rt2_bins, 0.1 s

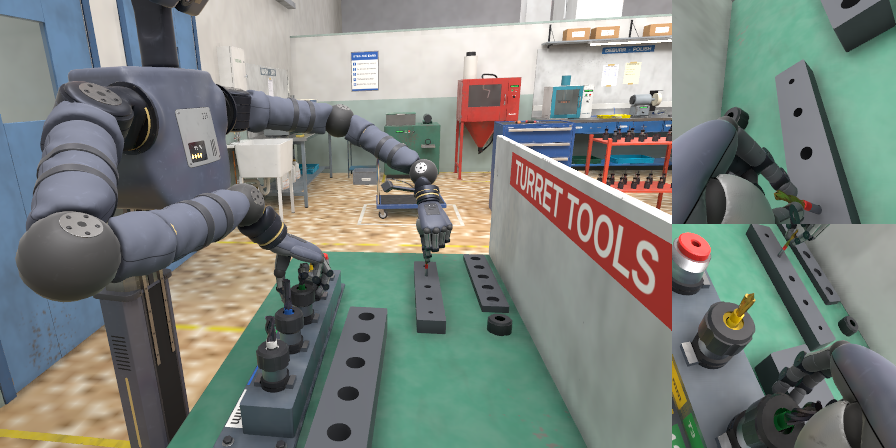R 359 -81 122, 0 0 -100, 73 69 0, 52, tips 16 11 124, 24 78 126, 6 78 126, -10 43 56, -22 42 51. L 575 248 85, 1 0 -100, -34 94 -1, 0, tips 15 -36 124, 16 -54 125, 6 -44 65, -10 -40 58, -21 -40 52. Base. Camera 646 -811 494, -27 92 -29, 96 27 -4

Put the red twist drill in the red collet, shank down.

0 128 128 128 128 128 151 103 127 129 128 128 127 128 128 128 128 128 127 130 128 127 129 128 128 128 128 128 128 255 128 128 128 128 128 128 128 128 127 128 127 127 128 128 128 128 128 128
